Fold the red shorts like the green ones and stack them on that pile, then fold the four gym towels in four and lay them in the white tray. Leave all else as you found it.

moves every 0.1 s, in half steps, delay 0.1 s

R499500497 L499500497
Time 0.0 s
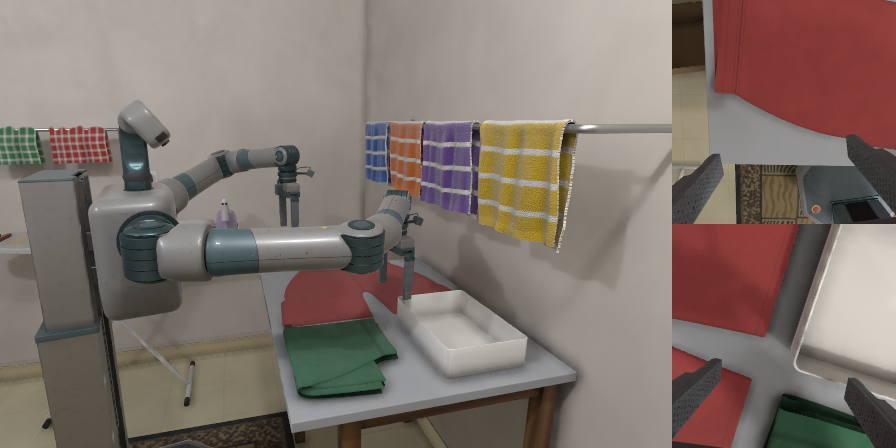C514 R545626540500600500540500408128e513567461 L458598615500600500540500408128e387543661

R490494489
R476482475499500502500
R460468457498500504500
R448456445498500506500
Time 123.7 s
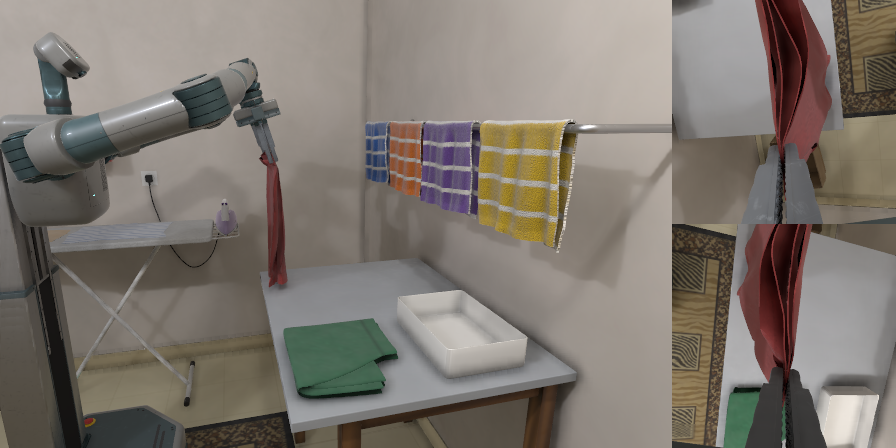C514 R453532572528596507593471523005e427490486 L441532622529595507407530477005e372493680

R493450497497500512500e481450518 L493448497497500512500e498446473
R493466497 L494466498e500462480
L496482498
hold
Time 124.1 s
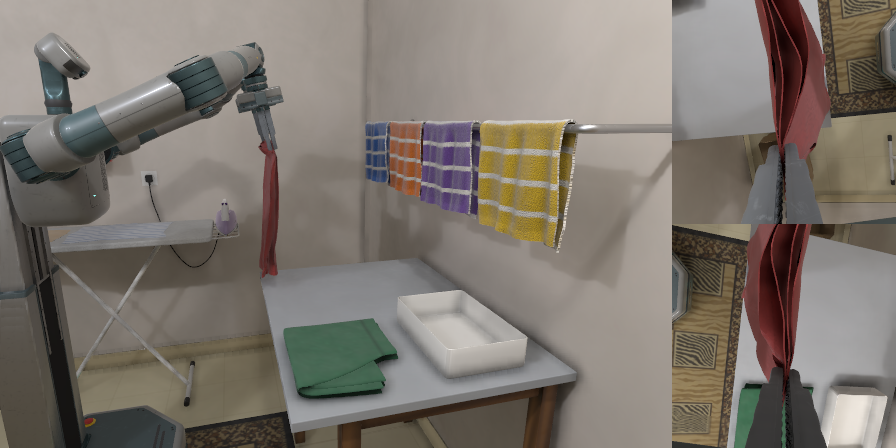C514 R453522572520598505595479523005e424482488 L440522622521598505405522477005e370484677

hold
R498500499
hold
hold
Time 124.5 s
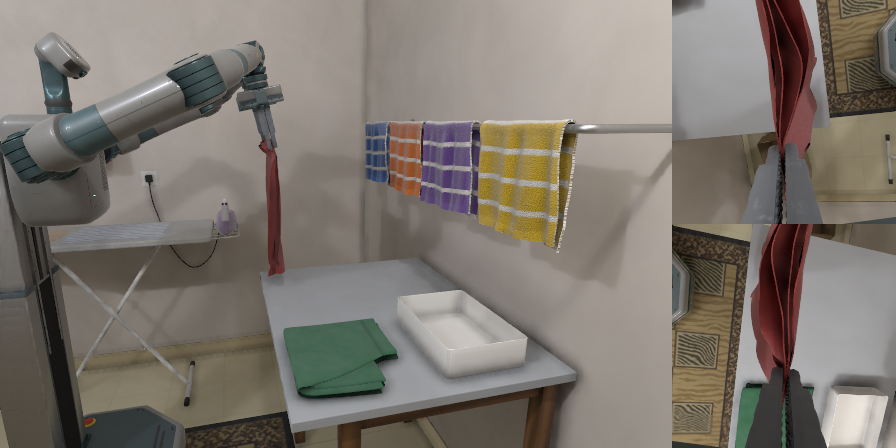C514 R453522572520598505595479523005e424481488 L441522622521598505405521477005e370483677

hold
hold
R497500497 L494498498
hold
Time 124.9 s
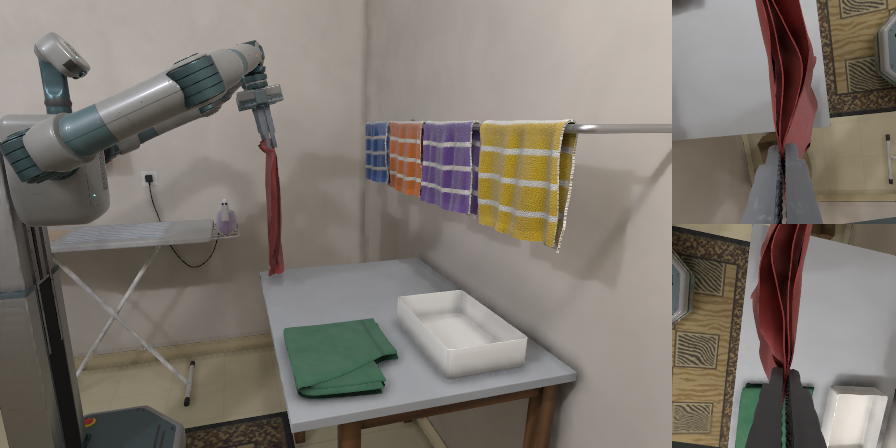C514 R453521572520598505595479523005e424481488 L440521622521598505405521477005e370483677

hold
hold
hold
hold
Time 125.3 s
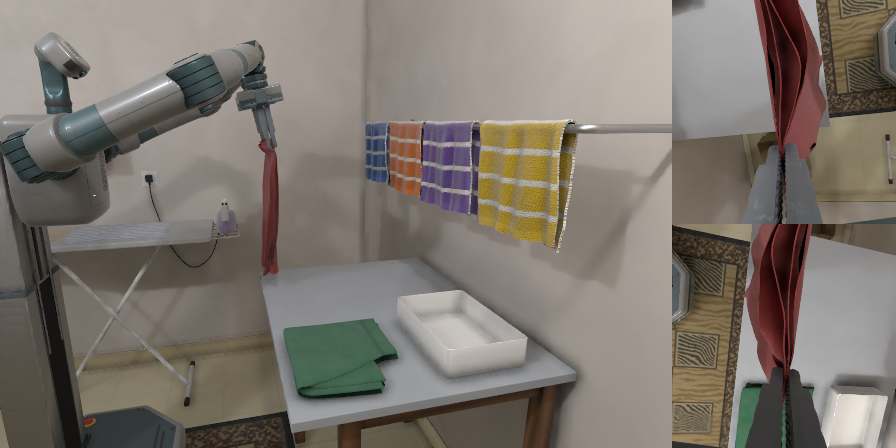C514 R453521572520598505595479523005e424481488 L440521622521598505405521477005e370483677

hold
B500496500
B500489500
B500479500
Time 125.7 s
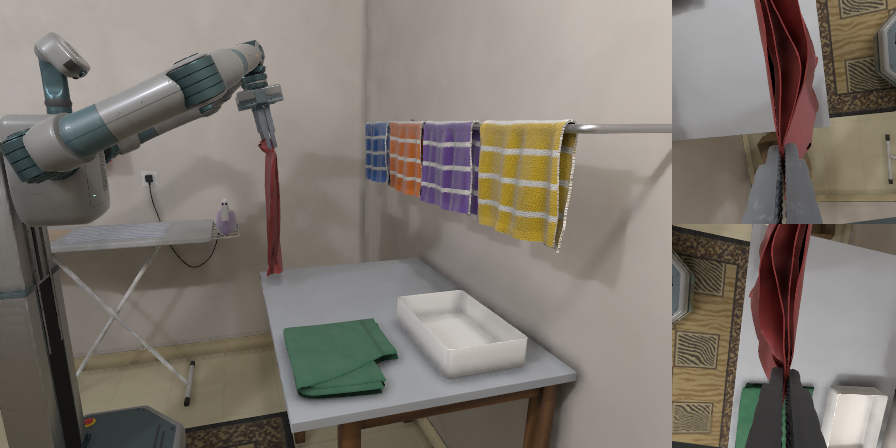C514 R453521572520598505595479523005e424481487 L440521622521598505405521477005e370483676

B500470500
B500461500
B500454500
B500448499
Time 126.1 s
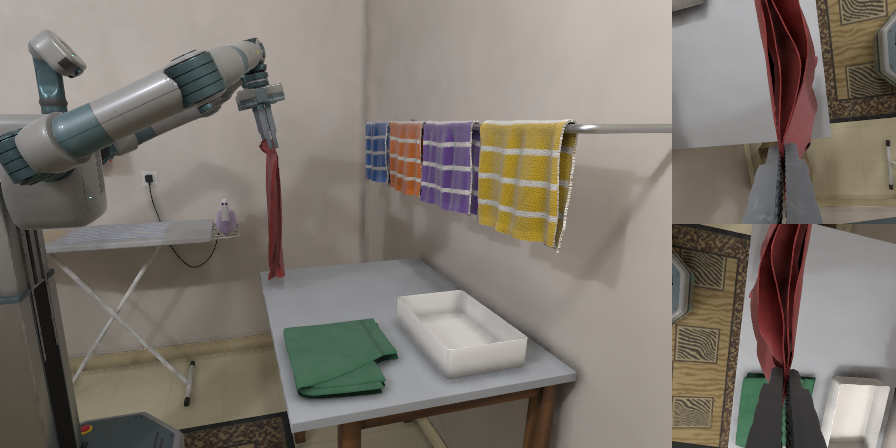C514 R456521560520598505595479523005e427481475 L443521610521598505405521477005e374483664

B500442499
B500437500
B500434500
B500432500
